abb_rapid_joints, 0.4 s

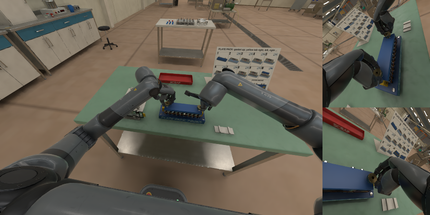R joints 52 60 -47 114 -139 94 -98, 542 -160 93, 3 -1 -100, 89 -45 3, 5, tips 11 41 118, 25 67 124, 6 58 120, -14 65 121. L joints 34 33 -32 115 49 -80 5, 551 38 97, 0 -1 -100, -62 78 -1, 21, tips 17 -25 123, 25 -64 124, 6 -62 123, -14 -60 121. Torso joints 641. Base. Camera 126 11 543, 65 9 -75, 14 -99 0
T_ROB_R: MoveAbsJ [51.9,60.1,-47.1,114.2,-139.4,94.2,-98.3], vmax, fine, tool0;
T_ROB_R: g_MoveTo 5.1;
T_ROB_R: Set_thumb [10.7,40.8,118.2];
T_ROB_R: Set_index [25.3,66.9,123.9];
T_ROB_R: Set_middle [5.6,57.9,120.0];
T_ROB_R: Set_ring [-14.1,64.6,121.5];
T_ROB_L: MoveAbsJ [34.1,32.8,-32.2,115.1,49.4,-80.1,5.3], vmax, fine, tool0;
T_ROB_L: g_MoveTo 20.9;
T_ROB_L: Set_thumb [17.0,-25.3,123.2];
T_ROB_L: Set_index [25.0,-63.6,124.1];
T_ROB_L: Set_middle [5.6,-61.8,122.7];
T_ROB_L: Set_ring [-13.7,-60.0,121.0];
Set_torso [640.5];
Set_base [0.0,0.0,0.0];

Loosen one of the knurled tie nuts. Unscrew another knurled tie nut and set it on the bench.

T_ROB_R: MoveAbsJ [52.2,59.8,-47.3,114.0,-139.4,94.0,-98.5], vmax, fine, tool0;
T_ROB_R: g_MoveTo 33.3;
T_ROB_R: Set_thumb [15.4,18.7,122.9];
T_ROB_R: Set_index [26.6,79.4,124.9];
T_ROB_R: Set_middle [5.6,71.8,123.2];
T_ROB_R: Set_ring [-15.4,77.1,121.5];
T_ROB_L: MoveAbsJ [34.3,32.5,-32.4,114.9,49.2,-79.8,5.5], vmax, fine, tool0;
T_ROB_L: g_MoveTo 5.9;
T_ROB_L: Set_thumb [24.5,-67.5,104.1];
T_ROB_L: Set_index [23.1,-39.4,113.8];
T_ROB_L: Set_middle [5.6,-51.1,117.7];
T_ROB_L: Set_ring [-14.2,-59.8,121.1];
Set_base [-0.1,0.0,0.0];
